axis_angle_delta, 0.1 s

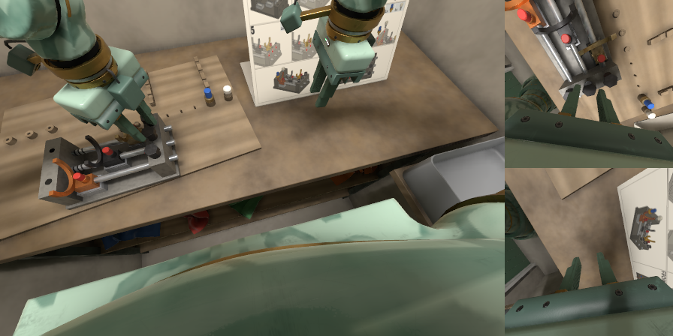R 415 -223 967, 0 1 -100, 99 -11 0, 30. L 428 134 960, 0 -1 -100, 83 -55 1, 31. Base. Camera 165 -15 1252, 39 -10 -91, -25 -97 0

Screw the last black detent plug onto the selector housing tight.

right position: 0.0 0.0 0.0; rotation: -0.26 -0.90 -0.36 0.1
left position: 0.0 -0.1 0.1; rotation: 0.00 0.00 1.00 28.9
base: 0.0 0.0 0.0
